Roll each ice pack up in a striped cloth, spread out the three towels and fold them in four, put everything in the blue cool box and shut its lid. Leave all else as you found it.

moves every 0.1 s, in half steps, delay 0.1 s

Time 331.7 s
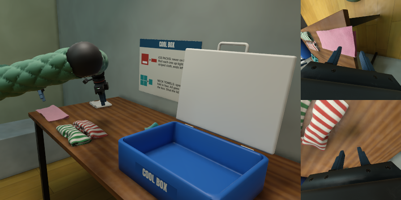C516 R439600565514598515493486599040e447523434 L311621641541580456479555581055e163566647

R595498484493476495500 L506514498470478505504
R585500485495476497500 L506514498470480505500
R580500486495476497500 L506512498470480505500
R575500486495476497500 L505512496473482505500
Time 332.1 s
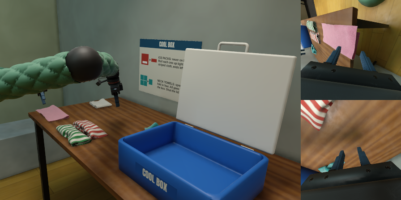C516 R459601562513598513475491596040e447526430 L313624641545571446465570562059e164568647

R566502485493478498500e505508515 L503510495479486503500
R560502487494484500500e503504516 L505512490487492500500
R556502488496486498500e503504516 L506512489
R550506488496488498500 L511512488
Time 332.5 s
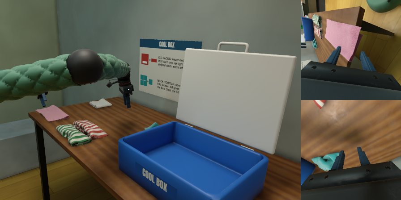C516 R473602560512599510462495592040e448528429 L314627640549564441459577549059e164571647

R549506489497488500500 L512512484
R545508490497488500500 L514514480e523502512
R541508489497490500500 L514512480
R529506491497492500500 L510508484
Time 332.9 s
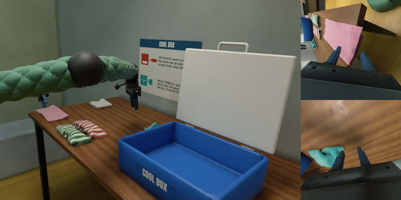C516 R483604558511599509453497588040e448530430 L317631636549564441459577549059e166572648

R520504493499494498500 L505506488
R509500498499496498500 L502502493
hold
R499496498
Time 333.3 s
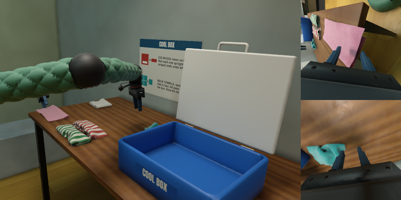C516 R487605557511599508450499586040e449531431 L318632634549564441459577549059e168572649

hold
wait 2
R497496500
R496496501 L498498501
hold
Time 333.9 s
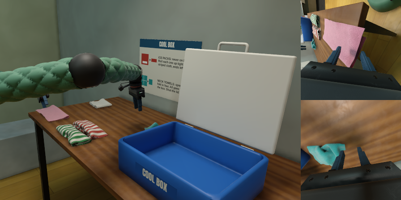C516 R487605557511599508450499586040e449531431 L318632634549564441459577549059e168572649

hold
R499496498
hold
L500500497
L502506493
L505512490500500500503
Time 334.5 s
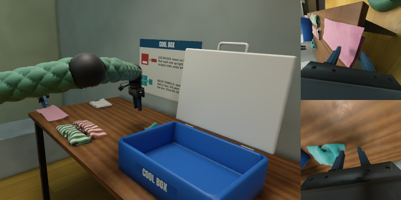C516 R487605557511599508450499586040e449531431 L318633635549564441459577549059e168572649

L507514486
L510514484501502502500
L511510482
L511506485
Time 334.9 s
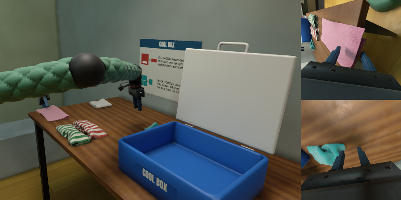C516 R487605557511599508450499586040e449531431 L320636632548565441459576550062e170573650

L506500489
L505490493500500500497
L500478497
L499472498
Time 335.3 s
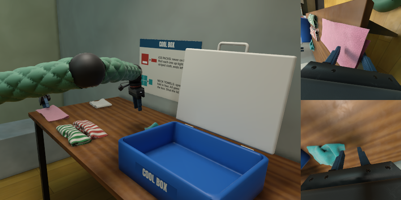C516 R487605557511599508450499586040e449531431 L322636630548565441459576550062e172574651

L497470500500500500492
L496474501500500500480
L493478504e501492502
L494480502500500497488e504494502
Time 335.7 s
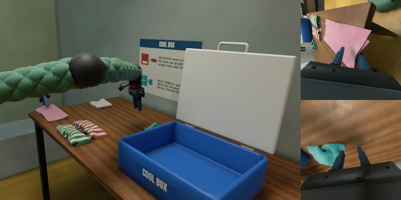C516 R487605557511599508450499586040e449531431 L321631631548565441458576550039e171572650

L494492505e504500502
L495500504500500500489e505504503
L495500504
L495504504500500500491
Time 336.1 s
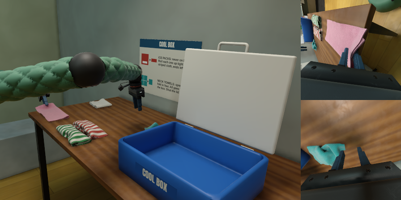C516 R487605557511599508450499586040e449531431 L321629632549565441459576550017e170571650

L494506505
L494508502500500500495
L496508501
L497506500
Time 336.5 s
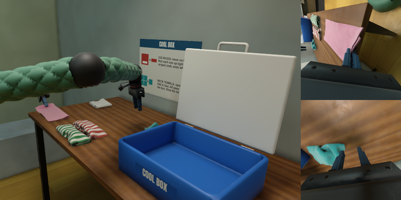C516 R487605557511599508450499586040e449531431 L320631633549565441459576550004e169572650

hold
hold
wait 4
L502488496503500503500
L505476493507500505500
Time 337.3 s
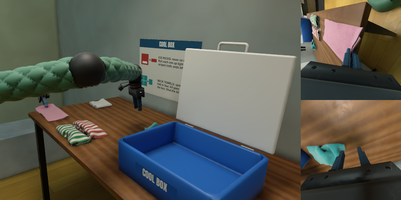C516 R487605557511599508450499586040e449531431 L319632633549565441459576550004e169572650

L508464488512500508500
L511458482517500514500
L516458478520500517500
Re502502517 L519458476521500519500e551458522
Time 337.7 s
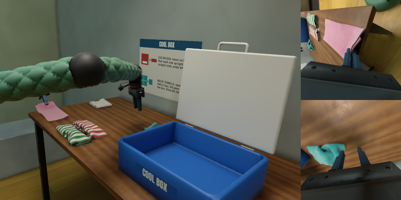C516 R487605557511599508450499586040e449531431 L321626631544572447454569555004e172568651

L520462475524500519500
L519464473524500519500
L520464472524500519500
L520466472523500520500
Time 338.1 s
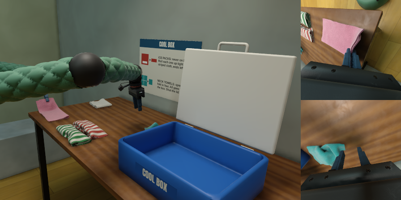C516 R487605557511599508450499586040e449531431 L326618626534585460446553565004e181559654

L520466475523500520500
L519468473523500520500
L520472472524500519500e583448513
L520478472524500519500
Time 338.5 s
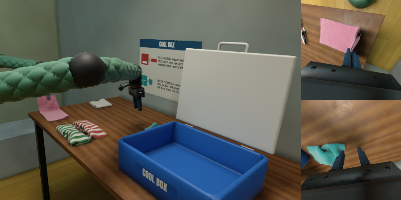C516 R487605557511599508450499586040e449531431 L330612620521594475439533572004e195550658

L520484472524500522500
L520490472524500522500
L520494472524500519500
L522494470524500519500
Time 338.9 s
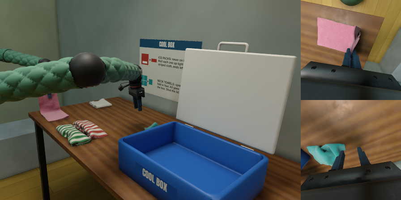C516 R487605557511599508450499586040e449531431 L335609614507599492436511576004e213539659

L522494470524500519500
L522494470523500520500e606460488
L521498469521500519500e606460482
L522502468523500517500
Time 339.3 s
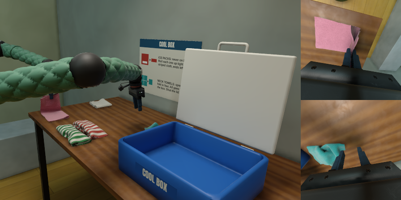C516 R487605557511599508450499586040e449531431 L340608608492599509436488576004e233530657

L524512466523502517500
L527518466521502519500
L525522468520500517500
L525524468520500517500
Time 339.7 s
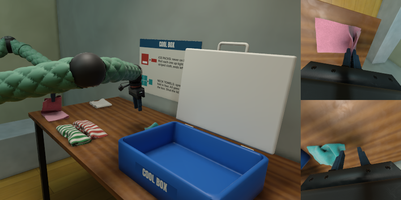C516 R487605557511599508450499586040e449530431 L346611601480595525440468573004e255523652

L522526468519500516500
L522526468516500512500
L522528470515500511500e589508465
L520532472515500511500e588512464
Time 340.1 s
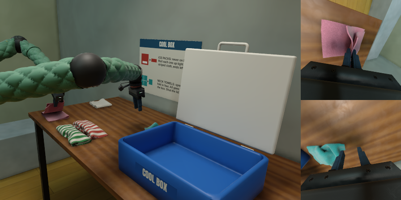C516 R487605557511599508450499586040e449530431 L352616594469588537444452568004e275522646

L520532472513500509500e582518463
L519532473512500511500
L516526478509500508500
L510520484507500505500
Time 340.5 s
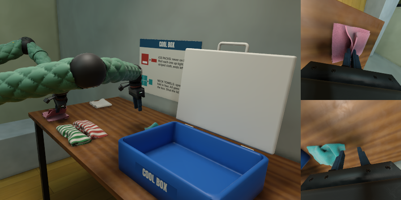C516 R487605557511599508450499586040e448531431 L357624588462581545448441562004e291524638

L502510493
hold
hold
hold
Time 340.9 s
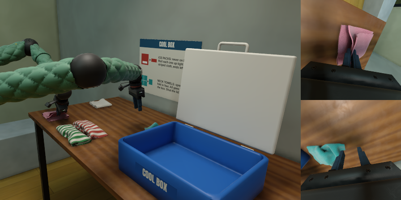C516 R487605557511599508450499586040e448530431 L358627586461579547449439561004e296526636

L500500497503500503500
L502504496505500503500
L500506494507500505500e531498478
L500504494507500505500e535484470
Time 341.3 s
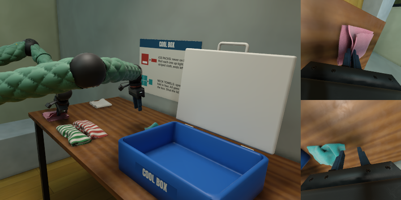C516 R487605557511599508450499586040e448531431 L359628586460578549450437560004e298526635

L500502494507500505500e535484470
L502502496505500506500e533486471
Le524494479
hold
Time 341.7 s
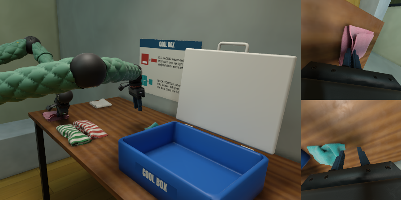C516 R487605557511599508450499586040e448530431 L359629585457574552453432557004e303521629

hold
hold
hold
hold
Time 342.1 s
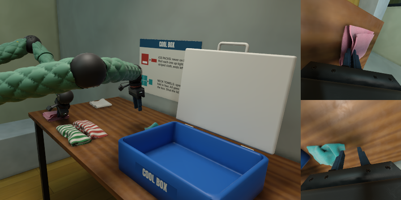C516 R487605557511599508450499586040e448530431 L359629585456573552453432557004e304520628

L497498497502500499510
L497498497502500499513
L499496496
L502494493500502500503
R497496500 L507490486
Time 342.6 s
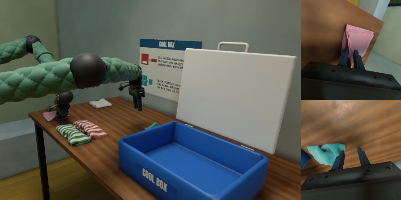C516 R487605557511599508450499586040e448530431 L360629585456573552453432556017e304520628

L511488482500500500503
L513486481
L511482482499500498509
L505472490492500491500
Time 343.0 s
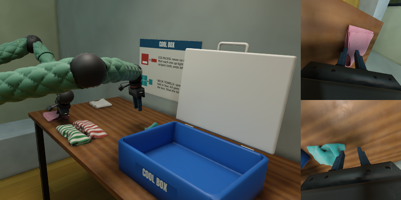C516 R487605557511599508450499586040e448530431 L362627581457573553453432556023e307520626

L502462499484500485510
L495452504477500480500
L494450508475500480512
L489466515473500478500
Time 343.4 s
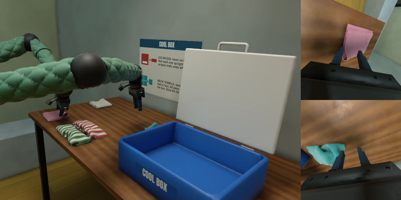C516 R487605557511599508450499586040e448530431 L363620580464582545448442563042e298517631

L486484523473500478512e418520555
L476496534473500478500
L470498545473500478512
L465498549473500478500
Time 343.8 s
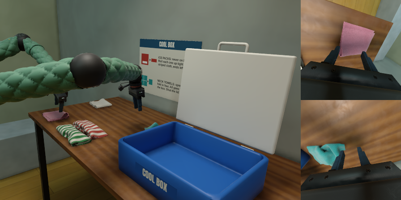C516 R487605557511599508450499586040e448531431 L361616585478593528441464572066e279519642

L468498546473500478506
L475502532477500480500
L483506520481500484500
L489518509487500491500e463536519
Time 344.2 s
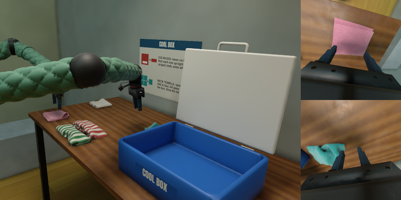C516 R487605557511599508450499586040e448531431 L355616594493599510437488576084e255528654

L492532507491500492500e478532514
L494532505493500492500
L495524504495500494500
L497512500
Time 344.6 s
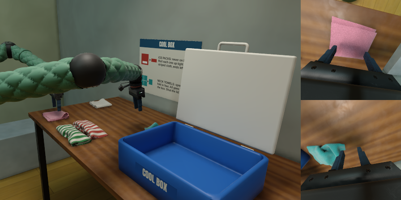C516 R487605557511599508450499586040e449531431 L353622596499600502436498577084e248534657

hold
hold
hold
L497502500
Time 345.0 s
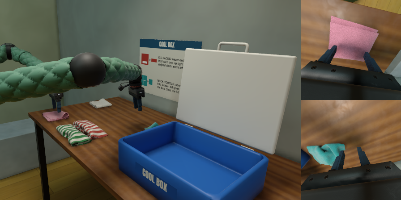C516 R487605557511599508450499586040e449531431 L353624596500600501436500577084e247536657

L497508500
L498516501
L498522501498500501500
L497524500
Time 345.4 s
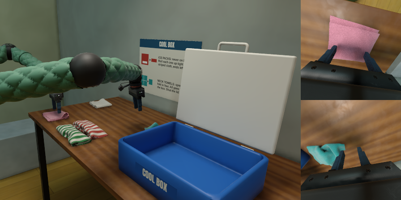C516 R487605557511599508450499586040e449531431 L353626596500600501436500577084e248537657

L499522498
L499518498
L497512500
L497506500
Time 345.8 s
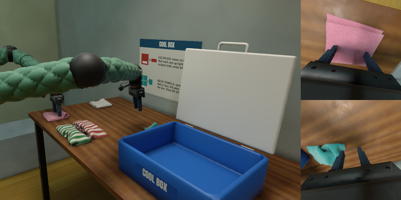C516 R487605557511599508450499586040e449531431 L353631596499600500436500577084e249540658

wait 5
L497500500
hold
hold
L497500500
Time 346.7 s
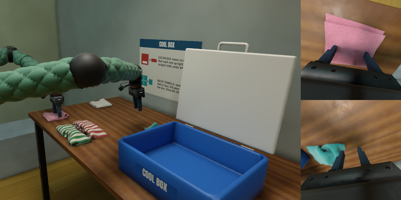C516 R487605557511599508450499586040e449531431 L353632596500600500436500577084e249541658

L504500502500496500500
L514500507500488500500
L526500512500480500500
L538500517500472500500
L550500521502468499500
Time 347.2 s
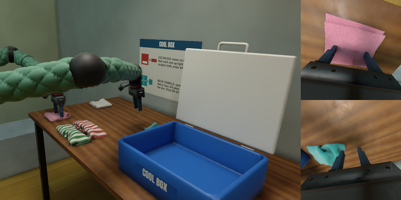C516 R487605557511599508450499586040e449531431 L356632598499600500431500572084e251541658

L551500522502466499500
L550500521500466497500
L550500518499464498500
L550498518500466500500
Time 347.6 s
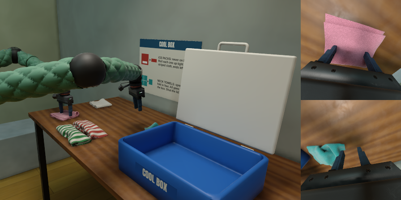C516 R487605557511599508450499586040e449531431 L367632602500600500416500554084e258542656

L550498518502466499500
L548500516502464499500
L546500513502466499500
L546498513502466499500
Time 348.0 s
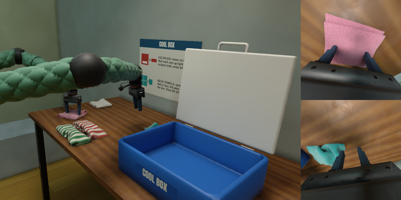C516 R487605557511599508450499586040e449531431 L377632605500600500405500531084e265543654

L547500512502464499500
L547500512499464498500
L545498509499466498500
L545498509502466499500
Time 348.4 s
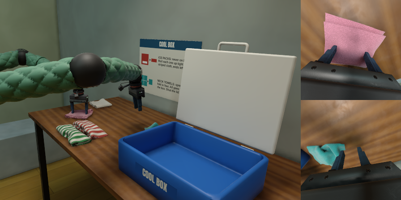C516 R487605557511599508450499586040e448530431 L387632608500600500400500506084e273545652

L546500508502466499500
L546500508502464499500
L545498509500464500500
L545498509499464498500
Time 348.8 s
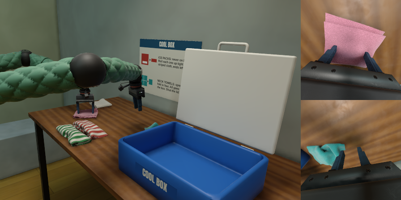C516 R487605557511599508450499586040e449530431 L397632610500600500402500481084e280546649

L545500512500466497500
L546500513502468499500
L546498516502470499500
L545500519502474499500
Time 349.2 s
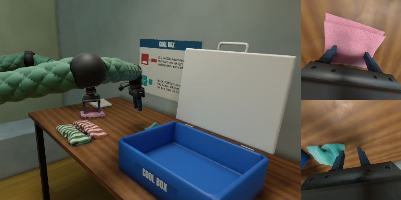C516 R487605557511599508450499586040e448530431 L407632612500600500409500458084e288547646

L547500523500478500500
L548498525500480500500
L548498528502480499500
L546500526500482497500
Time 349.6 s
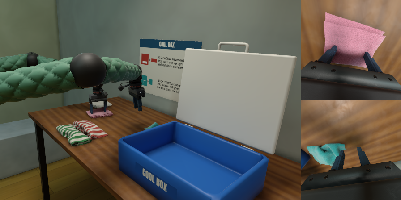C516 R487605557511599508450499586040e448530431 L417632617499600500418499443084e295549642

L545500530500486497500
L540498531502492499500
L540498534
L540500534
